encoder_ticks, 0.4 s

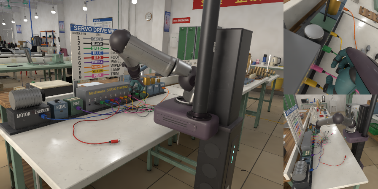R joints -43 64 -74 106 60 37 47, 548 -140 76, 29 13 -95, -2 -99 -14, 11, tips 17 29 106, 17 66 108, 7 43 74, -10 41 65, -21 39 59. Torso joints 646. Base. Camera -340 811 403, 63 -74 -25, -75 -66 4
1561,2781,1206,3260,2729,2471,2582,11,17,29,106,17,66,108,7,43,74,-10,41,65,-21,39,59,646,0,0,2048

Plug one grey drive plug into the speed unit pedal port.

1479,2811,1179,3329,2737,2380,2606,11,17,29,106,17,66,108,7,43,74,-10,40,66,-21,39,59,646,0,0,2048
